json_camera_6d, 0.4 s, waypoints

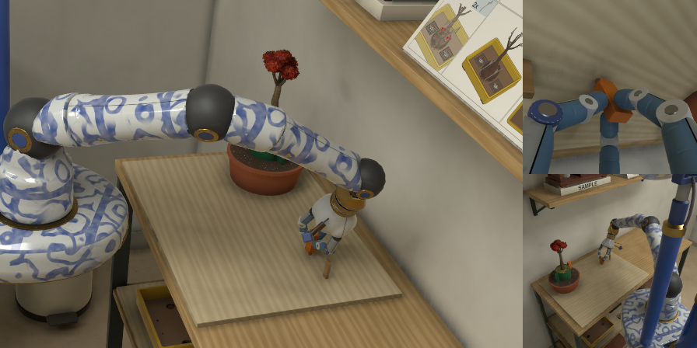R 111 132 1791, -31 49 81, -26 -87 43, 10, tips 0 -11 146, 12 6 147, -12 6 146. Base. Camera 1071, 14 -85 -51
{"arm": {"position": [0.111, 0.132, 1.791], "rotation": [-0.915, 0.080, -0.395, -0.260, -0.866, 0.427], "gripper": 0.010, "thumb": [0.000, -0.011, 0.146], "index": [0.012, 0.006, 0.147], "middle": [-0.012, 0.006, 0.146]}, "base": [0.000, 0.000, 0.000]}

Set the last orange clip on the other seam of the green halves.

{"arm": {"position": [0.116, 0.102, 1.775], "rotation": [-0.928, 0.042, -0.371, -0.221, -0.863, 0.455], "gripper": 0.000, "thumb": [0.000, -0.003, 0.141], "index": [-0.003, -0.001, 0.138], "middle": [0.001, 0.002, 0.140]}, "base": [0.000, 0.000, 0.000]}
